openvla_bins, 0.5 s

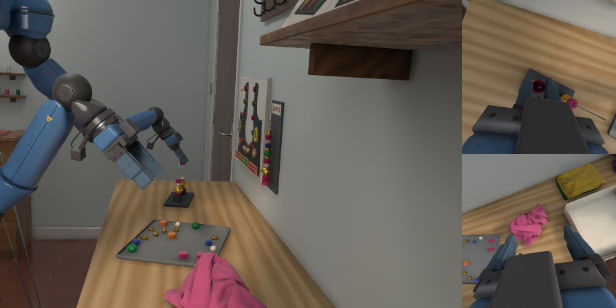R -166 42 908, 67 74 10, -3 16 -99, 94. L -202 24 1906, 51 81 28, 26 17 -95, 26. Camera 515, 5 -99 -16

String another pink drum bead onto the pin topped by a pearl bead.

128 128 128 128 128 128 255 126 167 134 129 128 129 105
